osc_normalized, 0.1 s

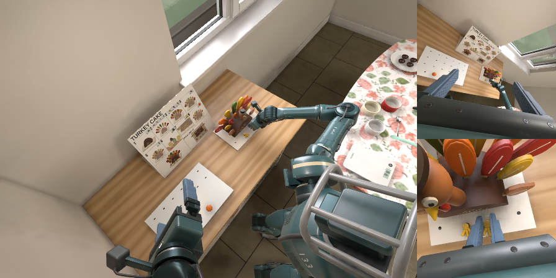R 211 -597 54, 34 -29 -89, -65 -76 0, 15. L 449 -24 651, 22 -74 -63, -51 -64 57, 110. Base. Camera 338 65 1114, 9 -47 -88, -100 -4 -8

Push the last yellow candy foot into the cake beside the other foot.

[0.000, 0.000, 0.000, 0.000, 0.000, 0.000, 0.82, 0.000, 0.000, 0.000, 0.000, 0.000, 0.000, -1.00, 0.000, 0.000, 0.000]
